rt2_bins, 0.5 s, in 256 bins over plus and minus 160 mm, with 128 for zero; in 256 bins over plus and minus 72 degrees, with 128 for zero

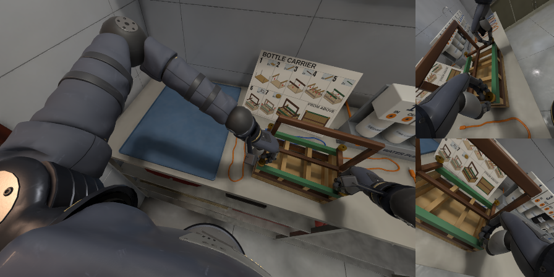R 441 -284 135, 1 1 -100, 100 -2 1, 0, tips 16 42 122, 23 53 124, 6 56 125, -10 43 56, -22 41 51. L 436 -31 137, 1 -1 -100, -44 90 -2, 12, tips 14 -36 123, 25 -67 127, 6 -59 123, -10 -43 56, -22 -42 51. Base. Head 25 55. Camera 116 29 643, 52 24 -82, 42 -91 0

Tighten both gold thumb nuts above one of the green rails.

0 131 124 129 126 129 148 167 126 108 131 129 143 130 128 142 130 128 125 134 128 126 133 127 134 127 129 129 147 193 127 137 129 128 117 129 128 123 128 128 128 128 128 128 128 128 128 128 128 128
